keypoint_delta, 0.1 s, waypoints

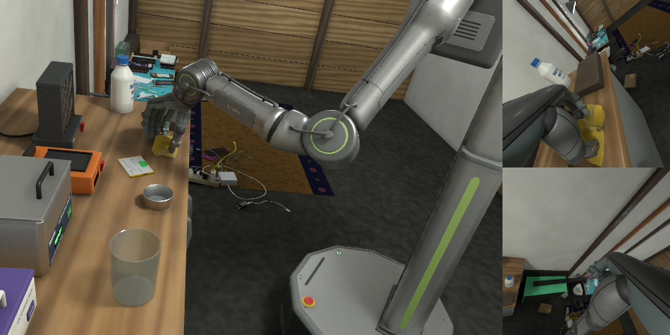R 53 -360 1466, 0 100 0, -87 0 50, 114, tips 18 -13 147, 25 124 148, 5 125 149, -15 125 145, -33 123 122. L -131 546 1025, -13 99 -6, 51 1 -86, 52, tips 18 -23 148, 25 -94 149, 5 -91 149, -15 -88 145, -32 -90 130. Camera 1365, 8 50 86, 99 -17 0

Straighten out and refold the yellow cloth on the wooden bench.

R499500500500500501500500501t500500500 L499499500497501506504501494t500497500i500505500m500503500r500504499l500504500
